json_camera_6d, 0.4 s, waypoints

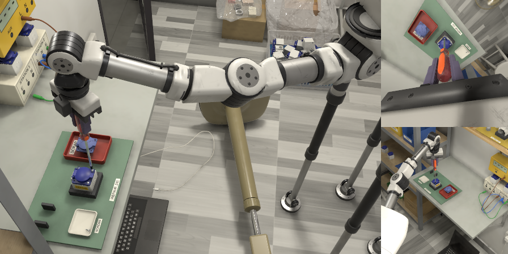R -251 -6 1021, -6 61 79, 74 56 -37, 22. Base. Camera 1066, 0 -61 -79
{"arm": {"position": [-0.251, -0.006, 1.021], "rotation": [0.668, -0.564, 0.485, 0.741, 0.560, -0.370], "gripper": 0.022}, "base": [0.000, 0.000, 0.000]}

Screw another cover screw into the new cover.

{"arm": {"position": [-0.249, -0.006, 1.020], "rotation": [-0.171, -0.787, 0.592, 0.983, -0.097, 0.155], "gripper": 0.000}, "base": [0.000, 0.000, 0.000]}
